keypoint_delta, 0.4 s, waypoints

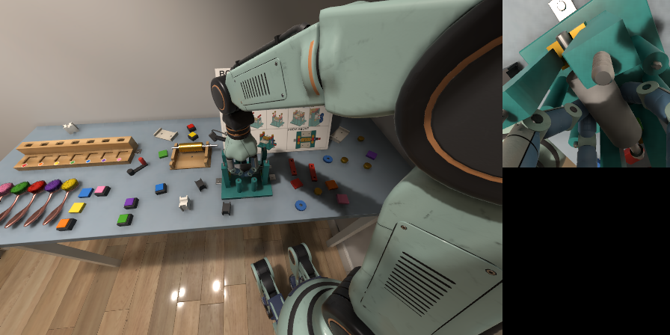R -23 435 308, 6 99 -11, 83 2 55, 21, tips 0 -5 147, 37 23 147, -6 4 146. Base. Camera 507, 0 80 60, 100 0 0

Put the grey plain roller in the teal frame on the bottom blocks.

R500504500512501508487500492t500513492i483489496m515491490 B500500500
